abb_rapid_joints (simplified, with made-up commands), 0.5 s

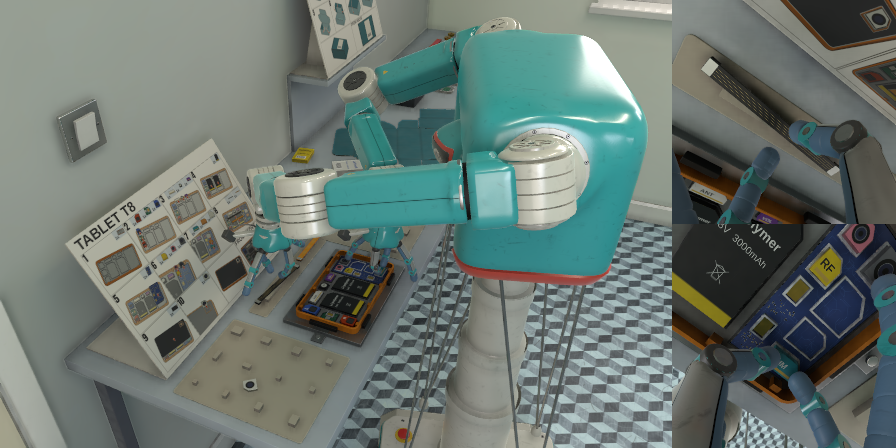R joints 66 21 -94 115 58 -80 -140, 256 -42 29, 3 -1 -100, -31 -95 0, 13, tips 0 -13 122, 76 0 121, 0 14 122, -76 0 121. L joints 80 13 -94 64 -91 67 42, 475 16 42, -1 0 -100, 91 -41 -1, 15, tips 0 14 123, 96 0 109, 0 -14 123, -95 0 110. Torso joints 512. Base. Camera 195 958 837, 13 -81 -57, -99 -15 -1
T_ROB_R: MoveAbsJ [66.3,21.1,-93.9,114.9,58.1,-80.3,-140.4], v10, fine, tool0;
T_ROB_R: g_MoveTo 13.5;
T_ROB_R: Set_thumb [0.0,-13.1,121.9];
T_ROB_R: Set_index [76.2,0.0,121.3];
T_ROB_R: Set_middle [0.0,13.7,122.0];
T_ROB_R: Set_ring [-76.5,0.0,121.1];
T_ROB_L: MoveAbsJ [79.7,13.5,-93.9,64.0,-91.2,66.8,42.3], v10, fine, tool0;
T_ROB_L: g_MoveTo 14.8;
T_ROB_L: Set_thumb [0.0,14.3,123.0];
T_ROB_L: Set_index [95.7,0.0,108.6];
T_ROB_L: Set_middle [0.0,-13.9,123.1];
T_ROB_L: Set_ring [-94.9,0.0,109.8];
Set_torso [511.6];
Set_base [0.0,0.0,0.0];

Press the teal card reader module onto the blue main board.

T_ROB_R: MoveAbsJ [65.0,20.6,-95.4,112.4,56.5,-78.6,-141.4], v20, fine, tool0;
T_ROB_R: g_MoveTo 0.0;
T_ROB_R: Set_thumb [0.0,-6.9,119.2];
T_ROB_R: Set_index [76.7,0.0,121.1];
T_ROB_R: Set_middle [0.0,3.7,116.9];
T_ROB_R: Set_ring [-76.1,0.0,121.3];
T_ROB_L: MoveAbsJ [79.7,13.3,-93.9,63.5,-91.1,66.8,41.9], v10, fine, tool0;
T_ROB_L: Set_thumb [0.0,13.9,123.0];
T_ROB_L: Set_index [96.0,0.0,108.3];
T_ROB_L: Set_middle [0.0,-13.9,122.7];
T_ROB_L: Set_ring [-97.1,0.0,107.6];
